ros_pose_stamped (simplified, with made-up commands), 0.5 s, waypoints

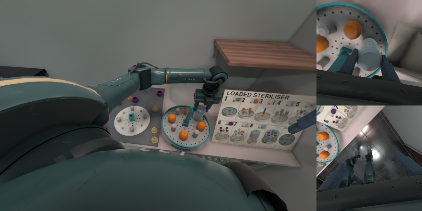R 404 -213 357, 0 0 -100, 0 -100 0, 110. L 522 76 153, 0 0 -100, 49 -87 0, 49. Base. Head 36 49. Camera 92 46 596, 53 39 -75, 59 -80 0
right_pose: {position: {x: 0.4037, y: -0.2133, z: 0.3574}, orientation: {x: -1.000, y: 0.000, z: 0.000, w: 0.000}}
right_gripper: {position: 0.1100}
left_pose: {position: {x: 0.5222, y: 0.0759, z: 0.1531}, orientation: {x: 0.967, y: 0.256, z: 0.001, w: 0.001}}
left_gripper: {position: 0.0493}
base: {forward: 0.0000, left: 0.0000, turn_left: 0.000}
head: {pan: 0.636, tilt: 0.850}

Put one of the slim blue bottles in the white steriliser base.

right_pose: {position: {x: 0.4041, y: -0.2134, z: 0.3574}, orientation: {x: -1.000, y: 0.000, z: 0.001, w: 0.000}}
left_pose: {position: {x: 0.5222, y: 0.0758, z: 0.1530}, orientation: {x: 0.968, y: 0.252, z: 0.005, w: -0.002}}
left_gripper: {position: 0.0653}
base: {forward: 0.0001, left: 0.0000, turn_left: -0.001}
head: {pan: 0.629, tilt: 0.846}
